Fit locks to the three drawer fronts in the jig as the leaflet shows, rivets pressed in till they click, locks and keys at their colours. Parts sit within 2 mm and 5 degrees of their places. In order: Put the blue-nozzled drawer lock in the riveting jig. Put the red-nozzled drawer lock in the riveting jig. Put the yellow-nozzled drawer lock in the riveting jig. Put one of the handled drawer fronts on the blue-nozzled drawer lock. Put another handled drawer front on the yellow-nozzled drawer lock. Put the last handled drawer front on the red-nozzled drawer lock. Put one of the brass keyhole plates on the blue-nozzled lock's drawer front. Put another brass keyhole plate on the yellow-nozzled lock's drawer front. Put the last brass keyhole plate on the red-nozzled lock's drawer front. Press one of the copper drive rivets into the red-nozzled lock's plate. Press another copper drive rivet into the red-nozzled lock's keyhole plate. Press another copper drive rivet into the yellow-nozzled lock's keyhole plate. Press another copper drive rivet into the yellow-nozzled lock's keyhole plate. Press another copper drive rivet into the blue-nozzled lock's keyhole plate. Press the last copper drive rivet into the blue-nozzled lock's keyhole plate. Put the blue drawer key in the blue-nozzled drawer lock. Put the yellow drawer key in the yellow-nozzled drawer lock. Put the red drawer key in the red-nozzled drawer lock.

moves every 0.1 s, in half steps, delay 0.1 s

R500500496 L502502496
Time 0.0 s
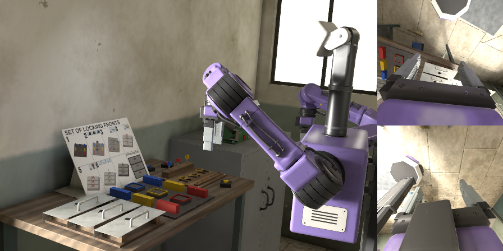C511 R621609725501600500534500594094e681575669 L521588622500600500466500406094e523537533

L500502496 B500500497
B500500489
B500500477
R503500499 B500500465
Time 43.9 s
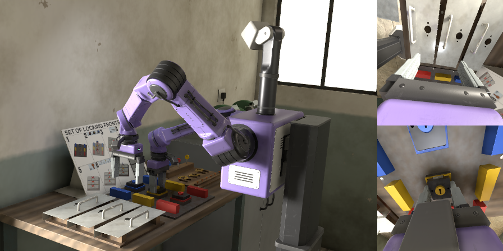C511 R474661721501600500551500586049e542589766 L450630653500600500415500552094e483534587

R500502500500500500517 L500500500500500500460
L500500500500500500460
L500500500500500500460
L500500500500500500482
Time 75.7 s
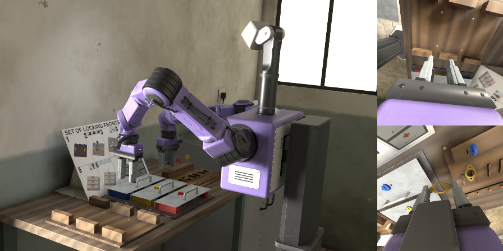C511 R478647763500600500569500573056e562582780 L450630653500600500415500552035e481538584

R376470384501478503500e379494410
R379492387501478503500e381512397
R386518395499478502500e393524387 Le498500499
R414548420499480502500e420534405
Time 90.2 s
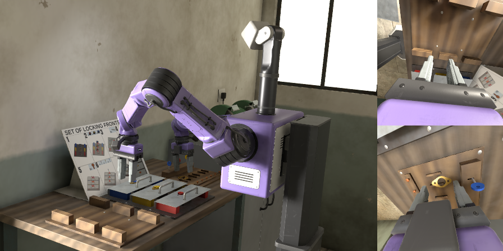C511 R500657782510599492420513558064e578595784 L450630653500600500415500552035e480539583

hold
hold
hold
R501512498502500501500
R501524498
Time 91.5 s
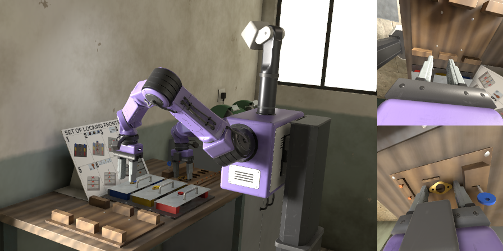C511 R500665782510599493419512558064e577597784 L450630653500600500415500552035e480539583

R500502500500500500460
R500502500500500500460
R500502500500500500460
R500500500500500500490
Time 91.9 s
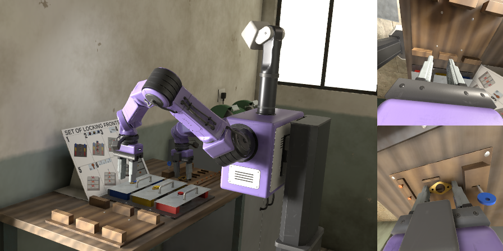C511 R500665782510599493419512558056e577597784 L450630653500600500415500552035e480539583

R502488496500506500490
R502466487502516501490
R506442461502534501500e519480507
R513426419503556504500e529470510
R520424385503574504500e527468509
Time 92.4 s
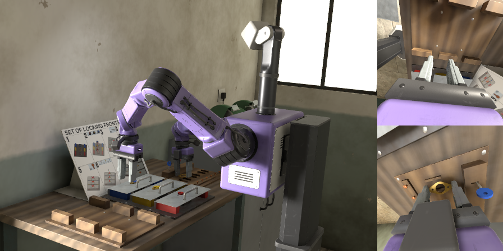C511 R500661780509599493424511564056e579595784 L450630653500600500415500552035e480539583

R525430363505582503500e519464507
R527438353504586502500e509468504
R528442351504588502500e493468501
R529444349504588502500e479468498
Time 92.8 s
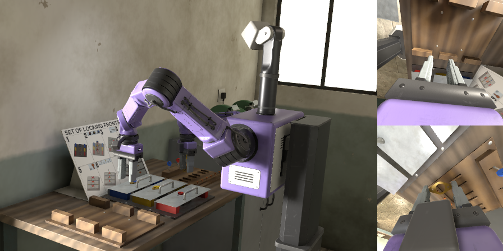C511 R503649760503600494458506591056e582590785 L450630653500600500415500552035e480539583

R529448349504588500500
R528476356505588498500
R526522370505588498500
R521562399505580498500e436504484
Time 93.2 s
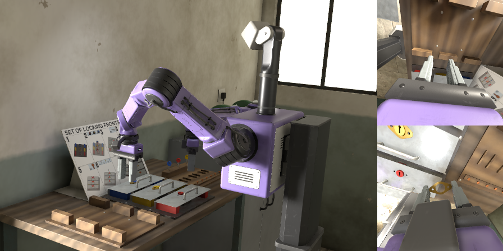C511 R508641736499600497507503600056e577584785 L450630653500600500415500552035e480539583

R512580439503566499500e454522484
R508574470503548499500e475532492
R503556490500528500500e487528494
R502536496500514500500e495518497
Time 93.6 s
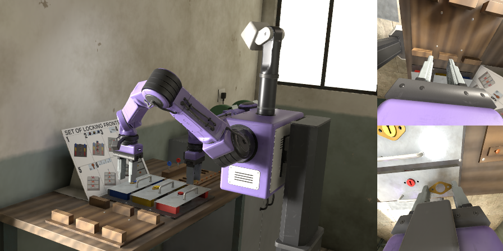C511 R510652723500600500546500589056e569586782 L450630653500600500415500552035e481539583

R500522500
R500512500
R500506500
hold
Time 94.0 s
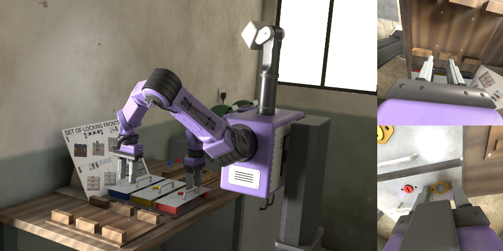C511 R510657723500600500551500586056e568588782 L450630653500600500415500552035e480539583

hold
hold
hold
R500500500500500500511
hold
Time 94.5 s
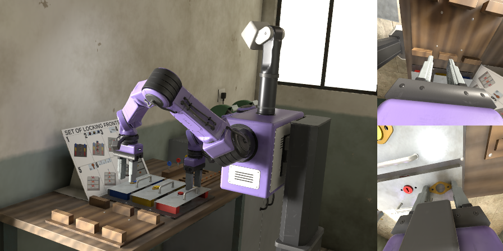C511 R510657723500600500551500586056e568588782 L450630653500600500415500552035e480539583

hold
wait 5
R501504498500502500500
R501508498
R501508498500504500500
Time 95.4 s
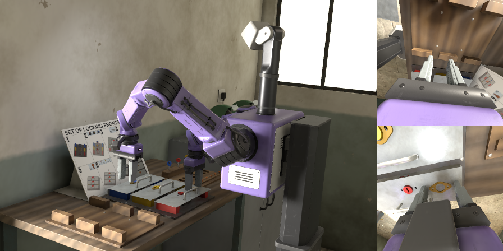C511 R510657723500600500552500586067e568588782 L450630653500600500415500552035e480539583

hold
hold
hold
R502500501500500500460
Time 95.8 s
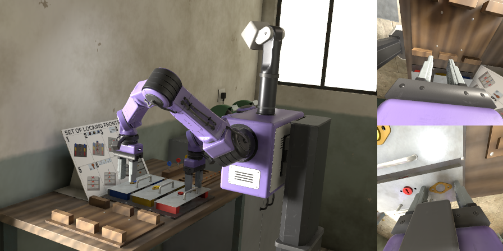C511 R510658722500600500553500585067e568589782 L450630653500600500415500552035e480539583

R502500501500500500460
R500500500500500500490
R500500500500500500490
R500496500500500500490
R498480499
R495460493
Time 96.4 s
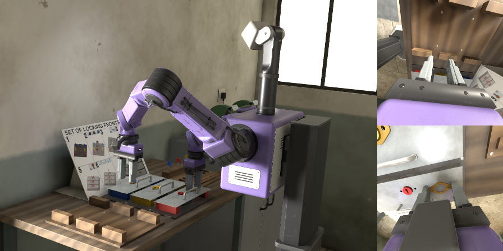C511 R510658722500600500553500585056e568588782 L450630653500600500415500552035e480539583

R478442472500498500500e468474489
R461438448
R443460425
R436490417e403494448
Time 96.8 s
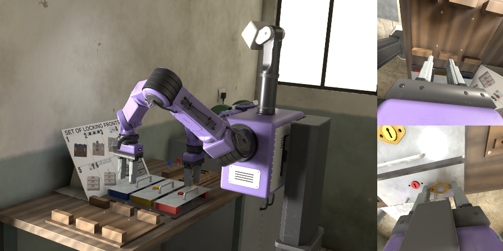C511 R508650719500600500552500585056e564585780 L450630653500600500415500552035e480539583

R447522432
R465540454499498502500
R483542476
R494532490
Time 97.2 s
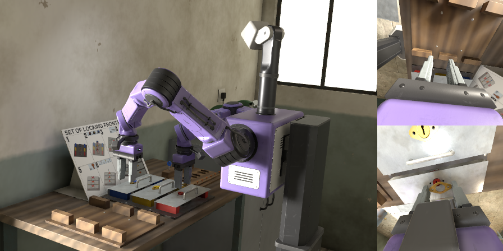C511 R499651707501600500552499585056e550584773 L450630653500600500415500552035e480539583

R499522497
R500512500
R500508500
hold
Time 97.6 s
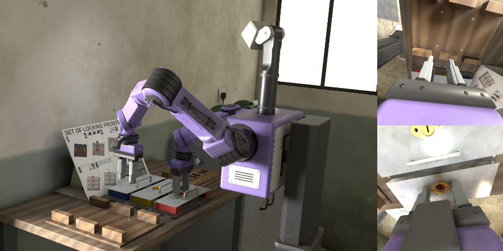C511 R498655706500600500551500586056e548587772 L450630653500600500415500552035e480539583

hold
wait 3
R502502501
R502506501
R502508501
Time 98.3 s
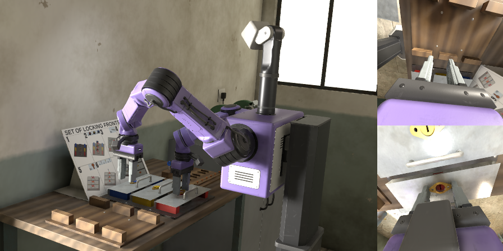C511 R498656706500600500551500586056e549587772 L450630653500600500415500552035e480539583

R500508500
R500508500
R501508498
hold
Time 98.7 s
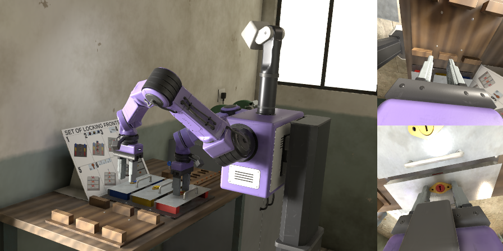C511 R498657706500600500551500586056e549588772 L450630653500600500415500552035e480539583

hold
hold
R502502501498500499510
R500502500498500499508
Re502508501
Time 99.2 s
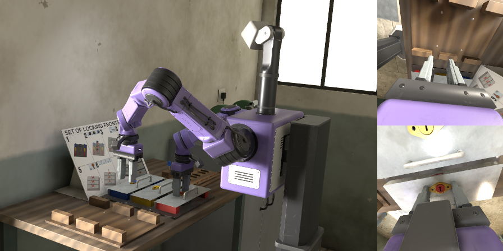C511 R498658706500600500551500586056e548588772 L450630653500600500415500552035e480539583

hold
R500502500500500500500
hold
R502498501
R502478501500492500500
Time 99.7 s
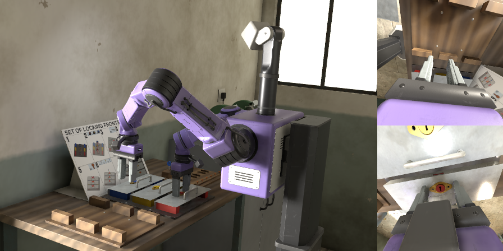C511 R498658706500600500551500586064e548589772 L450630653500600500415500552035e480539583

R502450505500480500500e506480505
R506416523500460500500e521466517
R515398547500440500500e544462528
R525410581500426500500e572474544
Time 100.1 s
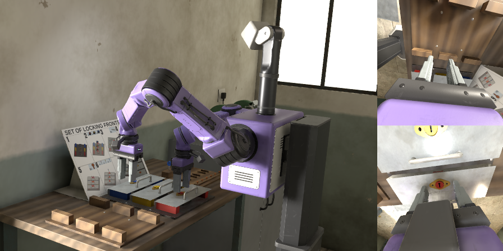C511 R498651707500600500543500590064e550586773 L450630653500600500415500552035e480539583

R534434608500420500500e597490552
R541464629501420498500e610508552
R543486639501420498500e622518546
R543498644503418499500e621526535
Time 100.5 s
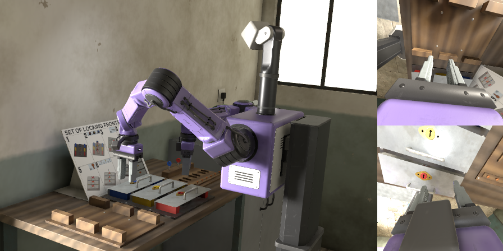C511 R503639722500600500501500600064e564583781 L450630653500600500415500552035e480539583

R545506645503418499500e621526526
R544518642503418499500
R543538635501420498500
R535570611501420498500
